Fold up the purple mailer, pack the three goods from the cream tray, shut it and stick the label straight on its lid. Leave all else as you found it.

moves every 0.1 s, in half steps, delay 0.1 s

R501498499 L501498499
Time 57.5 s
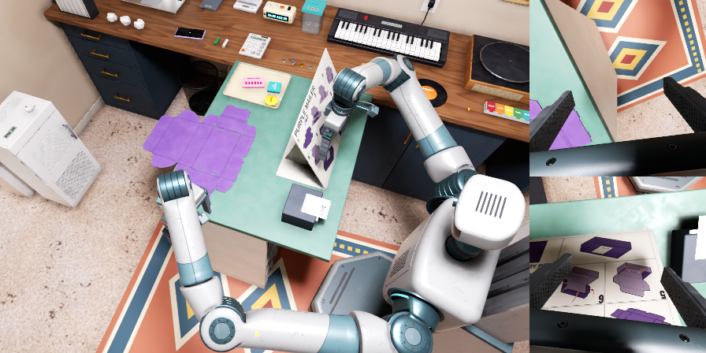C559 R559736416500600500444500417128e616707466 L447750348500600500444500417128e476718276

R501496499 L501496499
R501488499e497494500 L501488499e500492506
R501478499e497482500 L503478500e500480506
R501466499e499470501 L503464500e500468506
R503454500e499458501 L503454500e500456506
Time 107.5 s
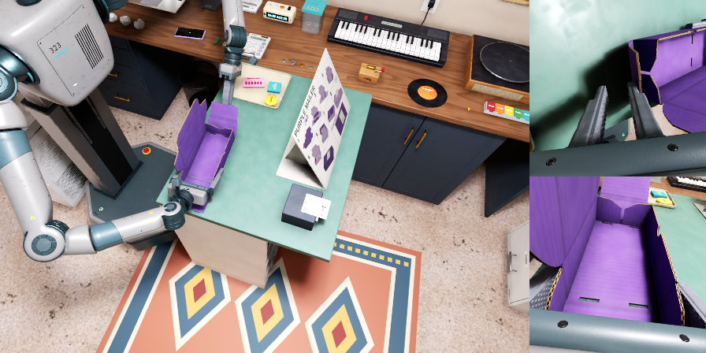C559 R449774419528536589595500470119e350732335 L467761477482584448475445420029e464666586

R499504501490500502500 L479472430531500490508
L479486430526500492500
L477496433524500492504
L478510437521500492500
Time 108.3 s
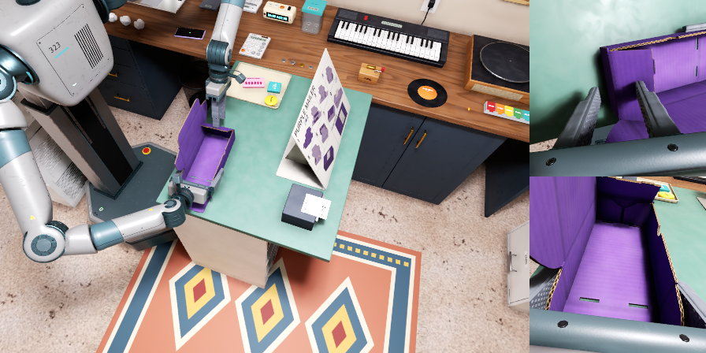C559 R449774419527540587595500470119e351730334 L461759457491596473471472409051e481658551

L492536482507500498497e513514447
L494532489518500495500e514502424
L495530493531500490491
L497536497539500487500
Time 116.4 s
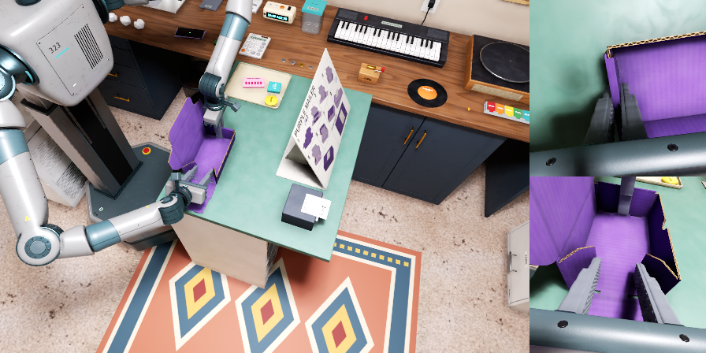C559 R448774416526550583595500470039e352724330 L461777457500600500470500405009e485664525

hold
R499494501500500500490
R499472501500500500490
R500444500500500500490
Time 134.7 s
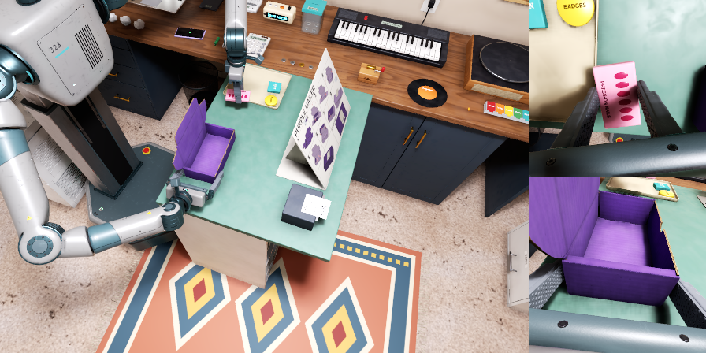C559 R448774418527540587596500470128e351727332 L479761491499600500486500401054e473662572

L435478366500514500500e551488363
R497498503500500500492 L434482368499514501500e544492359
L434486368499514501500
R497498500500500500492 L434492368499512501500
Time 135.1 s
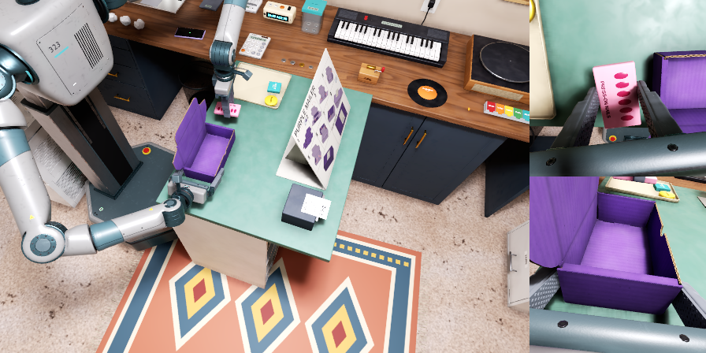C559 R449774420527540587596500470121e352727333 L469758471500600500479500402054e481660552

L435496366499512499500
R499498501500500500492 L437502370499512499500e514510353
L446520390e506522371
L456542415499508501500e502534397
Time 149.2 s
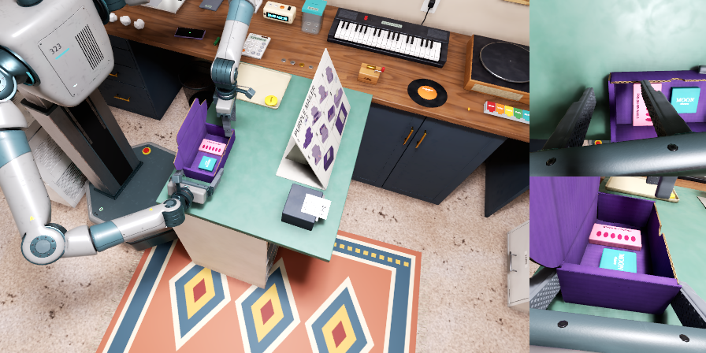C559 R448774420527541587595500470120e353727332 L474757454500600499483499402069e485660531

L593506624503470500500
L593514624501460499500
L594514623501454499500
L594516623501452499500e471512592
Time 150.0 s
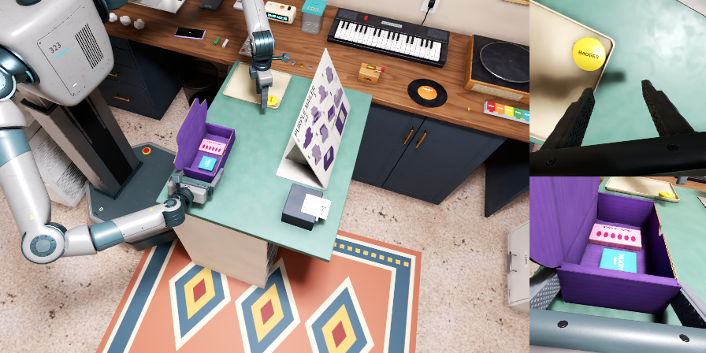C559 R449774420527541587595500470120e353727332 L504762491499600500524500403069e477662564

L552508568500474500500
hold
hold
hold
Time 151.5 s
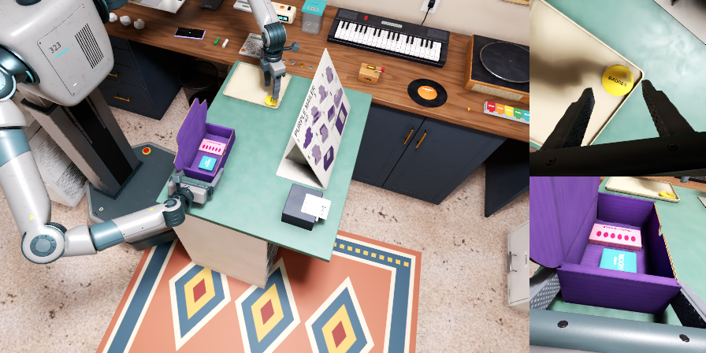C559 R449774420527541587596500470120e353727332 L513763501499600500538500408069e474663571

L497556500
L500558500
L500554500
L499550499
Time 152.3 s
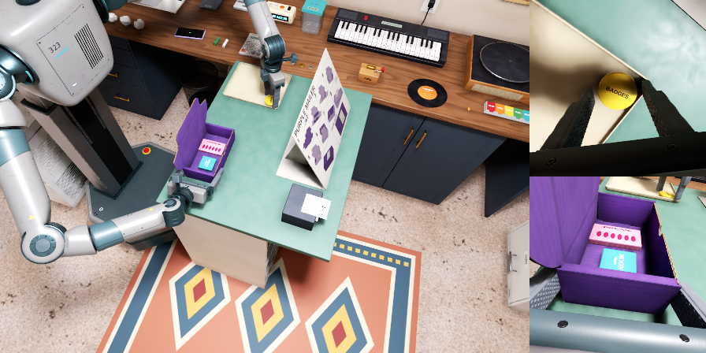C559 R448774420527541587596500470120e353726332 L513776501500600499538499408068e475670568

hold
L497508503
L497508503503500500492
hold
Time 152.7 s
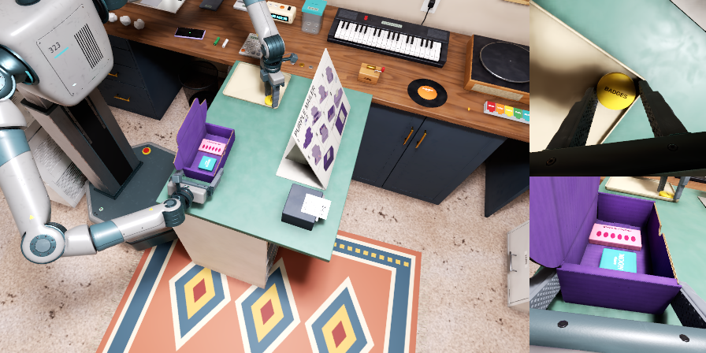C559 R448774420527541587596500470120e353727332 L513776501500600498538498408054e475670568

L496508504503500503492
hold
hold
L496504504
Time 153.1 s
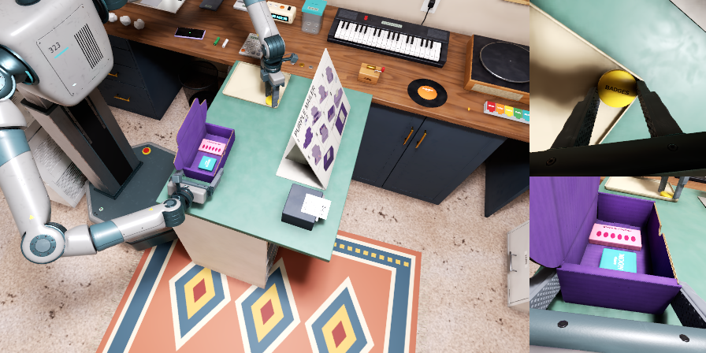C559 R448774420527541587596500470120e353727332 L513776501500600498538499408054e475670568

L496488504
L496468504
L497448503
L497434500
L497448500
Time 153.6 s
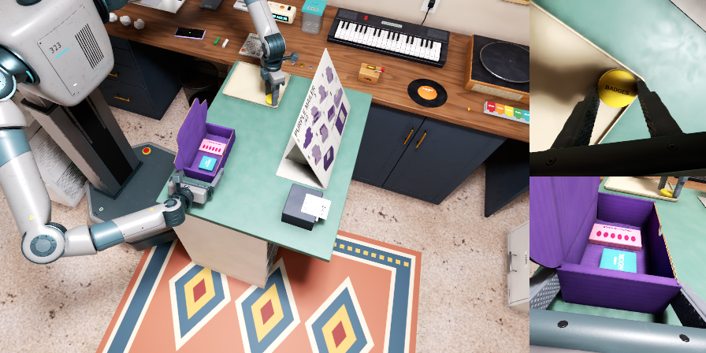C559 R449774420527541587596500470120e353727332 L513773501499600500538500408054e475668569

hold
hold
hold
hold
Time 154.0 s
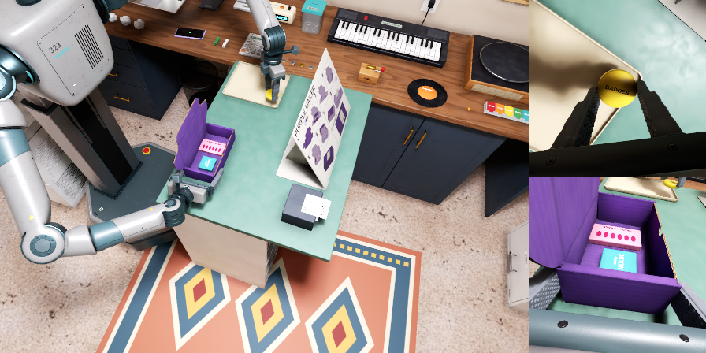C559 R448774420527541587596500470120e353727332 L513767501499600500538500408054e474666570

L497496500
L491494495501502499500e505494491
L466488466501512499500e508490483
L436480434500526500500e517486464
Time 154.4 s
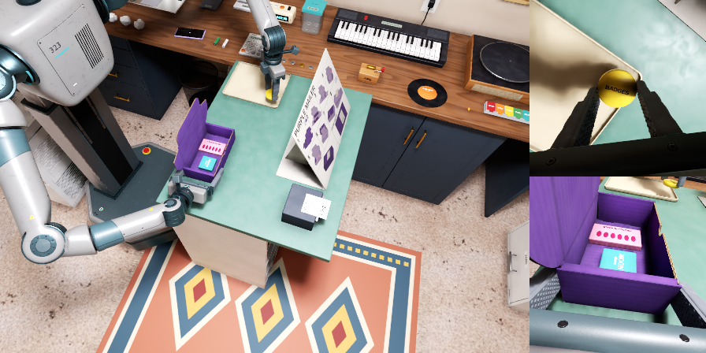C559 R449774420527541587596500470120e353726332 L512766501499600500538500407054e474666570

L410474406500538500500e522482452
L398470392500544500500
L392468390500546500500
L391468388499546501500
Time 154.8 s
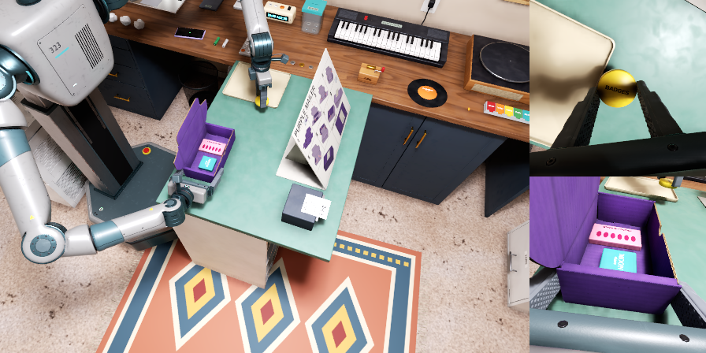C559 R449774420527541587596500470120e353727332 L500763488500600500519500402054e477663564

L391468388499546501500e529484411
L391472388499546501500e529484402
L391476385500542500500e528486391
L389484387500536500500e525494380
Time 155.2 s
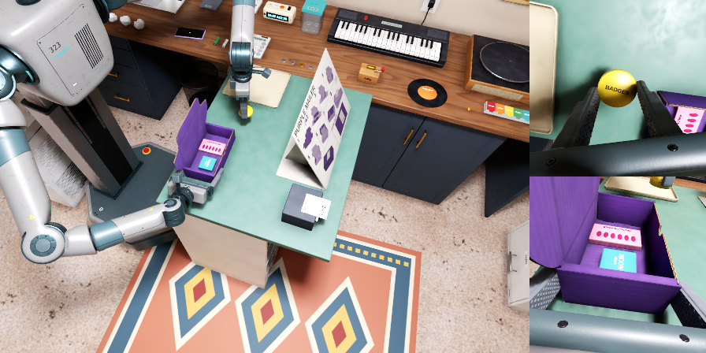C559 R449774420527541587596500470120e353726332 L483758470500600500495500400054e481661552

L389490387500530500500e522500371
L391496388499526501500e516504369
L395506392499524501500e510510366
L404520403499522501500
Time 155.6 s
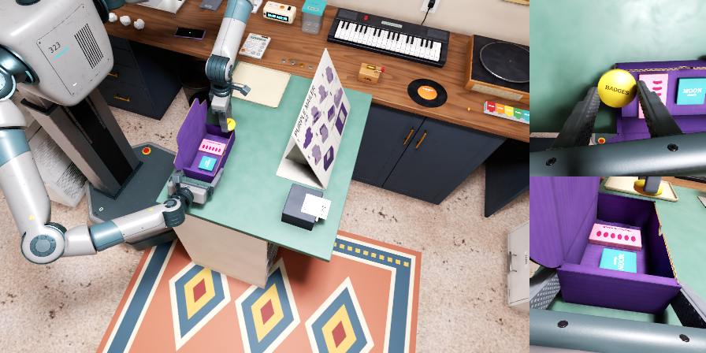C559 R449774419527541587596500470120e353726332 L467757453500600500479500402054e484660533

L428546430499516501500
L455574457
L476586481
L491580495499502499500
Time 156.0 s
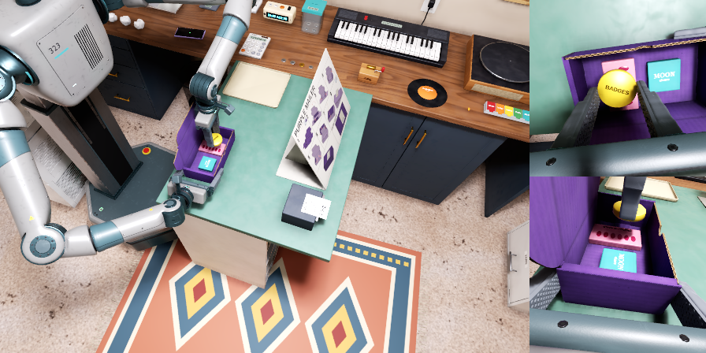C559 R448774419527541587596500470120e353726332 L456765442499600501471500404054e485664516

L497554500
hold
hold
hold
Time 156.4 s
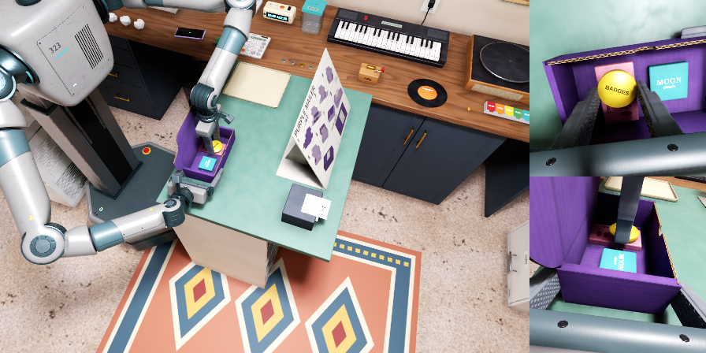C559 R448774420527541587596500470120e353726332 L456773441500600500470500405054e485672514

hold
L499502501500500500515
L499502501500500500512
hold
hold
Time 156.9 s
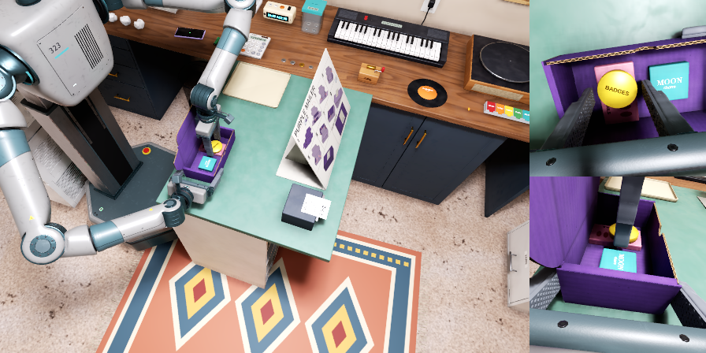C559 R448774420527540587596500470120e353727332 L456774441500600500470500405066e484672514

L499476501
L499436504e502454504
L504408517496500502500
L509404538492500503500
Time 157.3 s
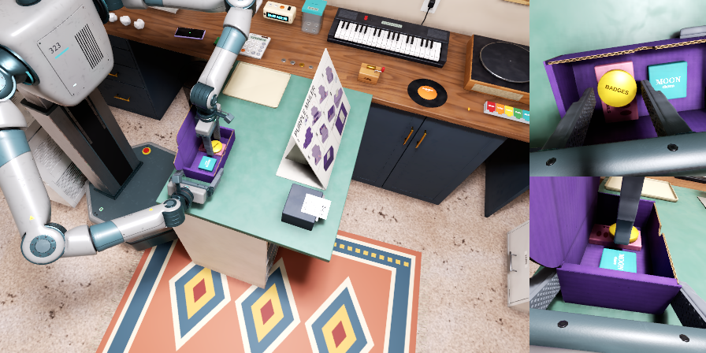C559 R448774420527540587596500470120e353726332 L456771441500600500470500405066e485670514

L519422566483500507500
L529446593476500508500
L536466613469500510500e471500708
L535478623467500510500e454508722
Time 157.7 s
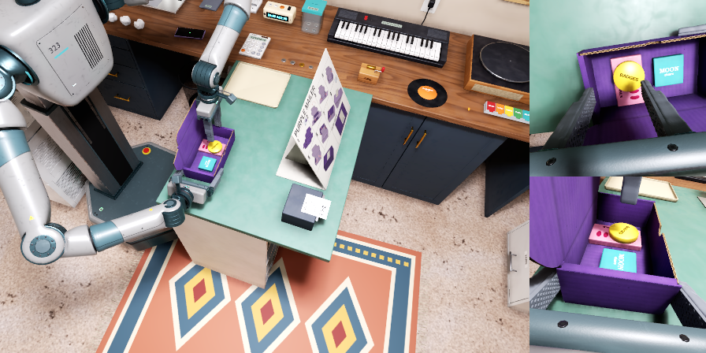C559 R448774419527541587596500470120e353726332 L458758449498600493470492405066e485662530

L527486613465504509492
L515490591466514505500
L505496569465524500492
L497498551466530496500
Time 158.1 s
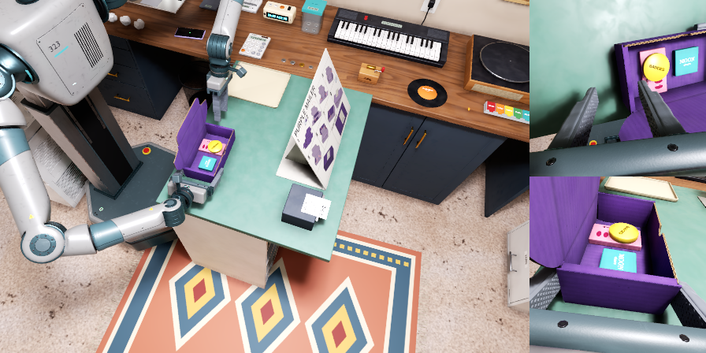C559 R449774420527541587596500470120e353726332 L463755466492597475469474409058e477664563

L491500540464532495492
L486500536463534493500
L482502535463534493494
L478502534463536493500
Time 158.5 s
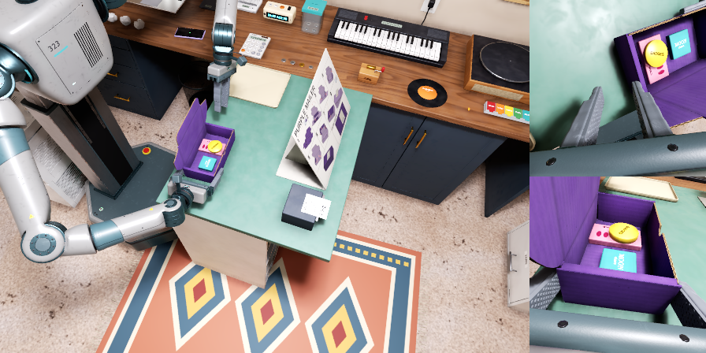C559 R448774420527541587596500470120e353726332 L463755473489590459454459421041e467667582

L476500530466534490500
L477500522468534485500
L477500517471534479500
L475500513472534475500
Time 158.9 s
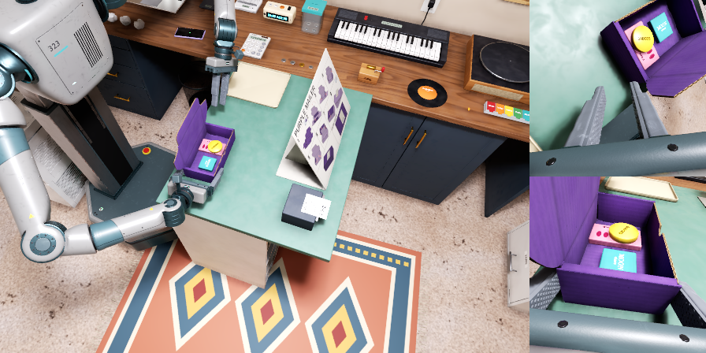C559 R449774420527541587596500470120e353726333 L460756478484582445439448440036e458670594

L474500511472532472500
L474498508473532470500
L471498509474532469500
L468498506474532469500
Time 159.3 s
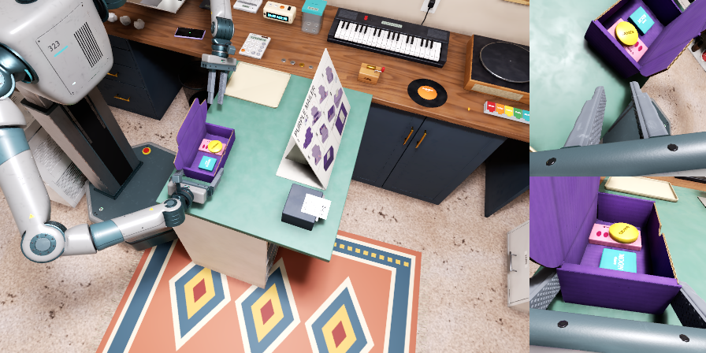C559 R449774420527541587596500470120e353726333 L456756480484575436423450460036e452672600

L468498506474532469500
L466498505474532469500
L466498505474532469500
L465498503476534470500
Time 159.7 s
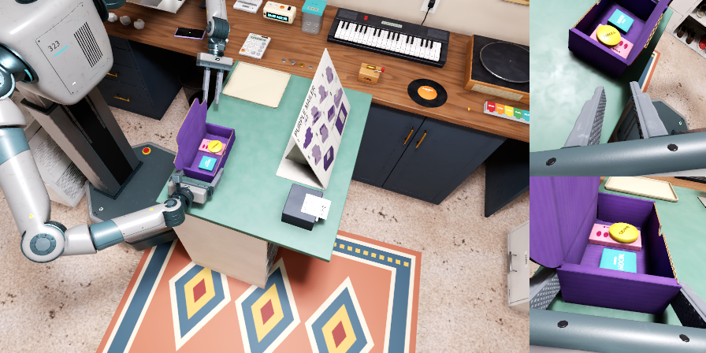C559 R449774420527541587596500470120e353726333 L452756481484568429410460481036e447673604

L466498505474534472500
L466498505473534470500
L466498505473532470500
L466498505474532469500
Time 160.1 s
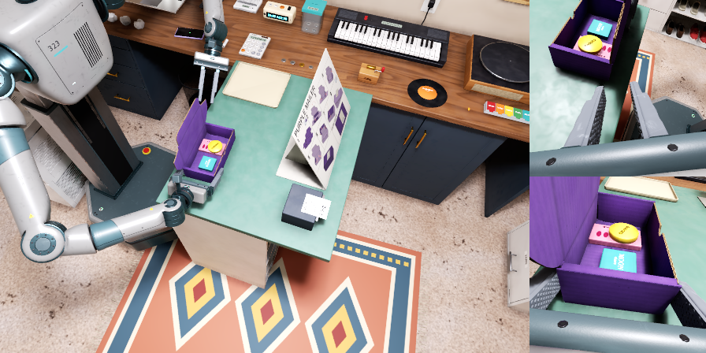C559 R449774420527541587596500470120e353726333 L447756482481561423404473502036e443674607

L466496505474532469500
L465496506474534469500
L469498504477528474500
L479498503
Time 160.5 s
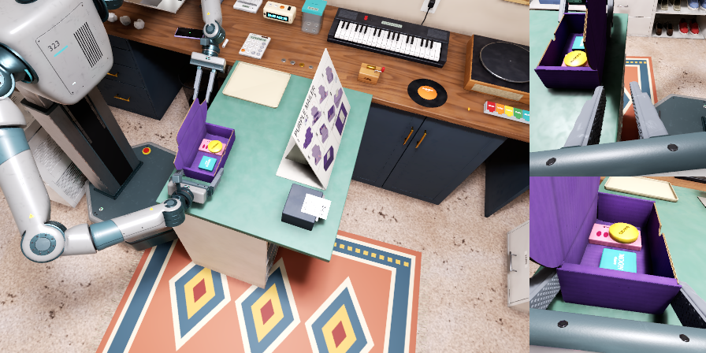C559 R449774420527541587596500470120e353726333 L442756483477553419403491522036e441676609

L489498501492510490500
hold
hold
hold
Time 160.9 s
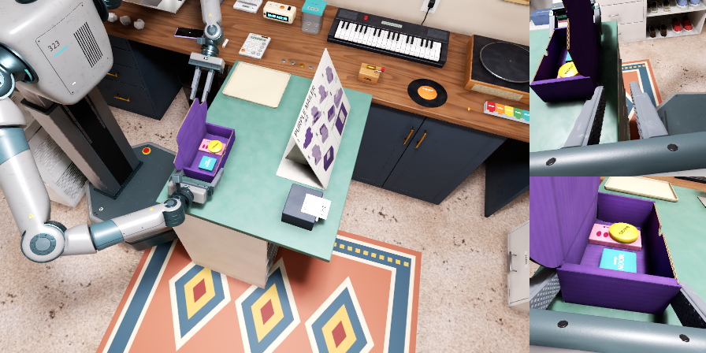C559 R449774420527541587596500470120e353726333 L439756483474550417405499530036e440677609

hold
hold
L497498500
L497500500
hold
L497500500
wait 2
L487498472
L482498446
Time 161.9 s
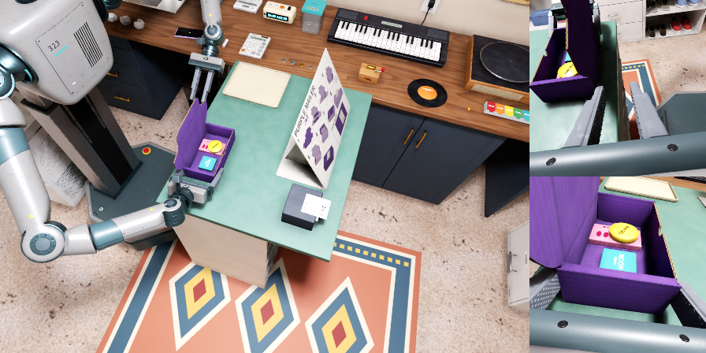C559 R449774420527541587596500470120e353726333 L439756483474550417405500530036e440677609

L482498427
L493498427
L515496441
L537496456
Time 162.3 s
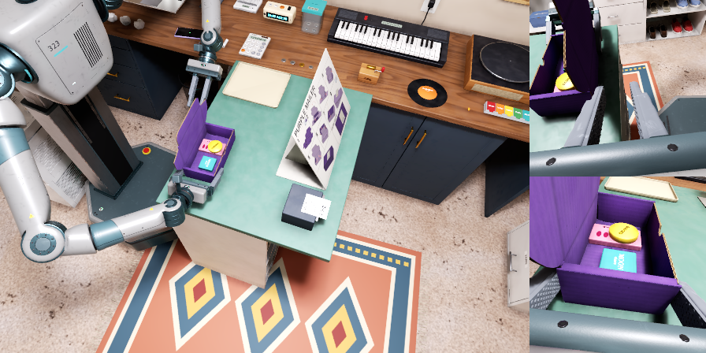C559 R449774420527541587596500470120e353726333 L437756473474550418405499530036e446681604

L552498466
L555498466
L546498458
L533494452497500500500
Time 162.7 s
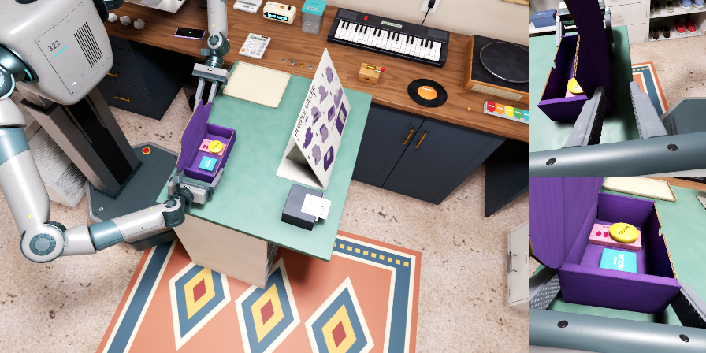C559 R449774419528540587595500469120e353726332 L445756468473550418405499530035e451683599

L522478463490500502500
L515460484479500505500
L507436495468498509500
L500420494460498512500
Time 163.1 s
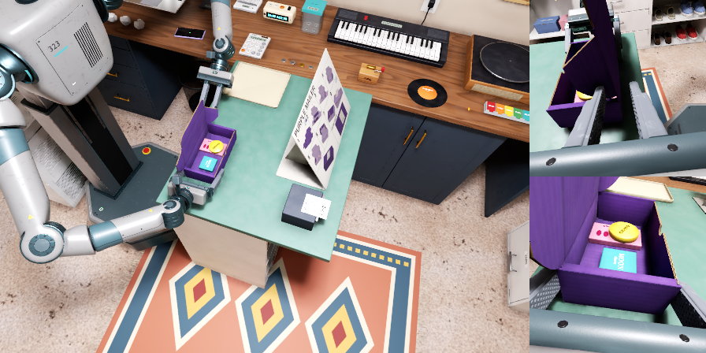C559 R449774419529539587595501469120e352726333 L449753463472545415405499531035e454685595

L489432477462498509500
L482452457469500507500
L477474442476500505500e510550471
L474486433482500505500
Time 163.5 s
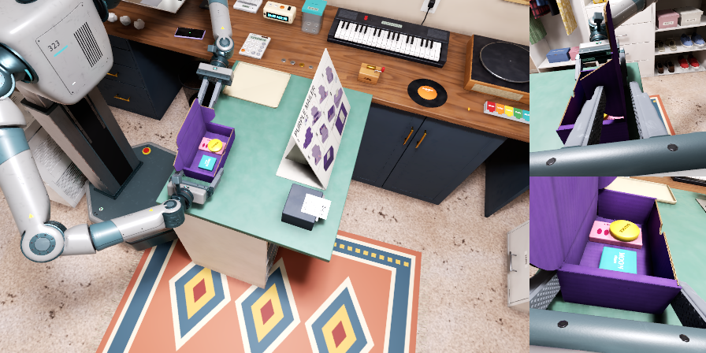C559 R449774420527539588595500470120e352727333 L448744460471528408405499530035e449691598

L471494431483500504500
L465496434486500504500
L448498459489500503500
L430500488
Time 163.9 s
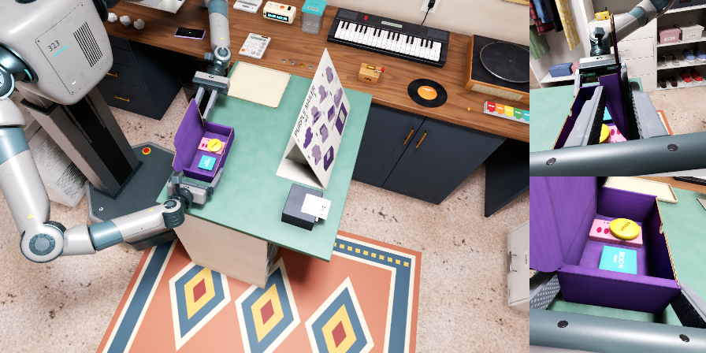C559 R448774419527540587596499470120e352726333 L444743450471519406405500530036e451699593

L413504513
L405506525
L413508524
L434506519
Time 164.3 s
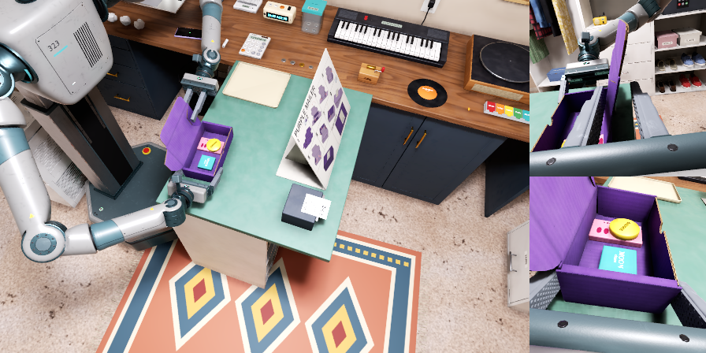C559 R448774420525541588596499473120e353726333 L432744451471517406404500529037e448703594

L486498504
L539492487
L579490475
L595492470e545490462
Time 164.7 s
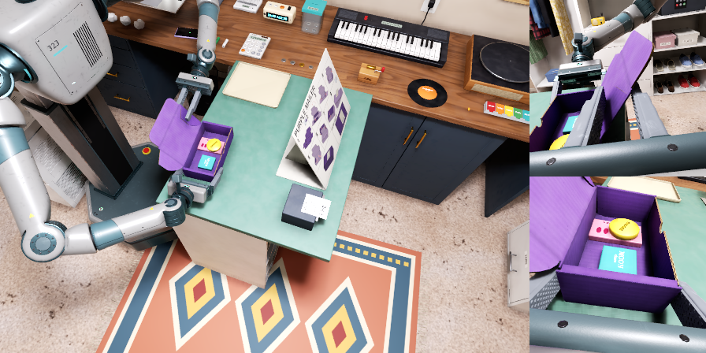C559 R448774420526541587596499472120e353726333 L430744452471517406404500530036e445704596

L578494473
L550494483
L524496492
hold
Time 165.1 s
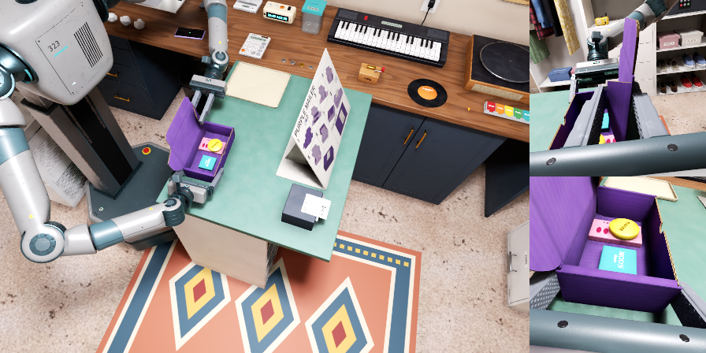C559 R449774420527541587595499470120e353726332 L442743448470517406405499530036e451703591

hold
hold
L500498500500500500490
L499498499500500500490
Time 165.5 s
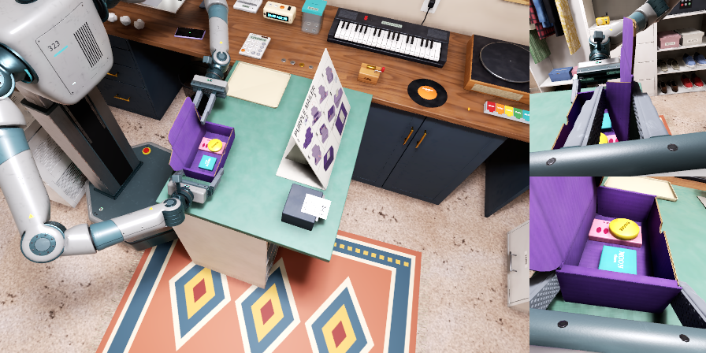C559 R449774420527541587595500470120e353726332 L443743448470517406405499530036e452703590

L499498499500500500490
L497500500500500500490
L497500500500500500490
L499500501500500500492
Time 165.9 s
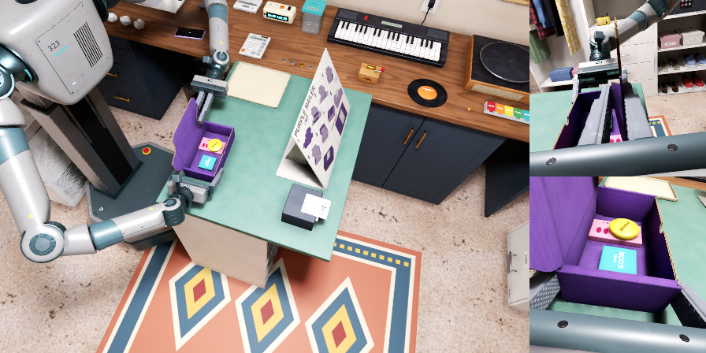C559 R449774420527541587595500470120e353726332 L443743447470517406405499530013e452703590

L500498500500500500493
L497498500500500500495
L497500500
L496504502
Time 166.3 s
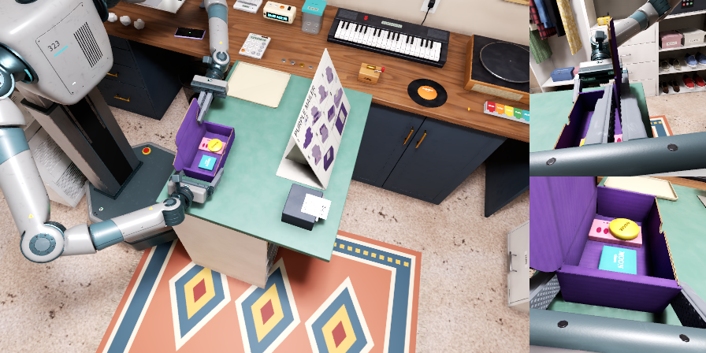C559 R449774420527541587595500470120e353725332 L443743447471517406404500529009e451703590

L497510500
hold
hold
L496506499
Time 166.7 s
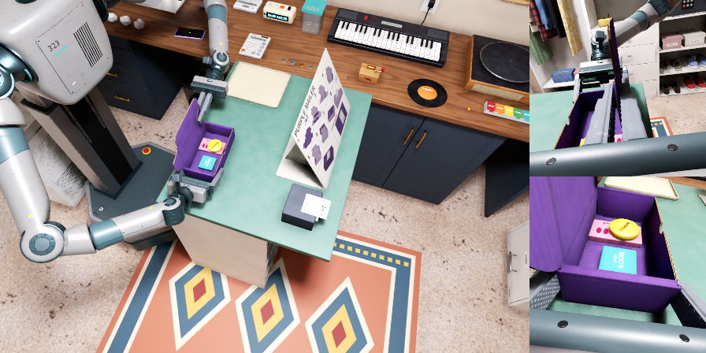C559 R449774420527542586595499470120e353725332 L443744448471516405404500529008e450704590

hold
hold
R499496501504500501515
hold
hold
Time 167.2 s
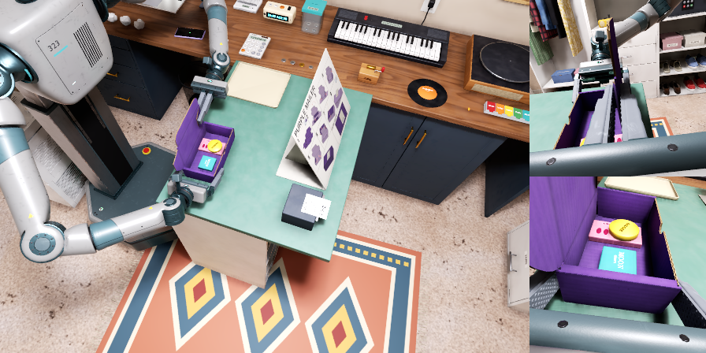C559 R449774420527542587596500470128e353725332 L443744448471516405404500529009e450705591

hold
R492496479
R480496444 L497500500
R467494411
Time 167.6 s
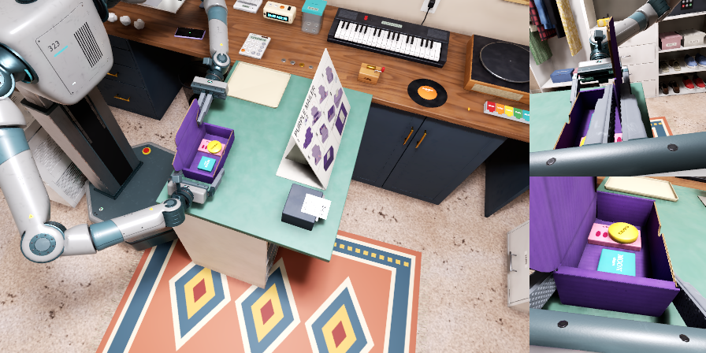C559 R448774419527541587596500470128e353726332 L443745447471516406404500529008e451705590

R456488393499500499500
R442482394497500500500
R428472403494500500500
R415464421492500503460
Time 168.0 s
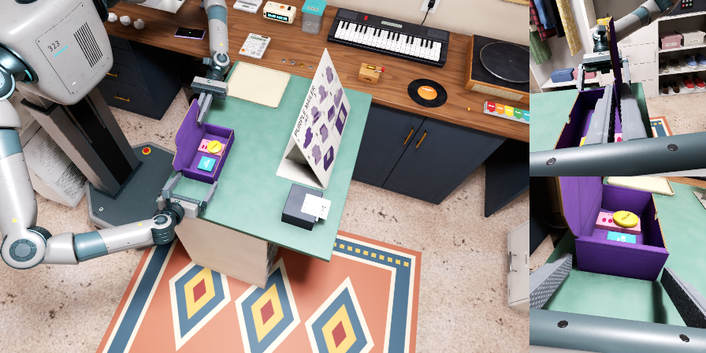C559 R442772403527542587595500470128e345722328 L443744447471516406404500530008e451705590

R406456440490500502460
R398450464492498503460
R392446486492498503460
R396440508492498503460e420430466
